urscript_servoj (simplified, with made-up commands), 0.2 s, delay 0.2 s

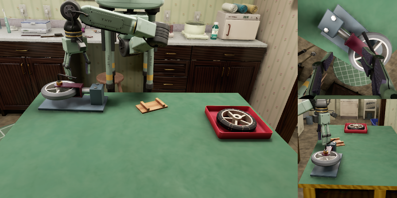R joints -25 111 70 103 65 103 -116, 610 -229 141, 0 0 -100, 53 -85 0, 70. Torso joints 592. Base. Camera 1481 -32 486, -87 11 -48, 10 99 4
servoj([-0.4443, 1.9347, 1.2285, 1.7918, 1.1311, 1.7986, -2.0190])
rq_move(106)
set_torso([0.592])
set_base([0.000, 0.000, 0.0000])

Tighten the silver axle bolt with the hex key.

servoj([-0.2198, 1.9491, 1.3363, 1.5351, 1.1925, 1.7989, -1.9698])
set_base([0.000, 0.000, 0.0003])
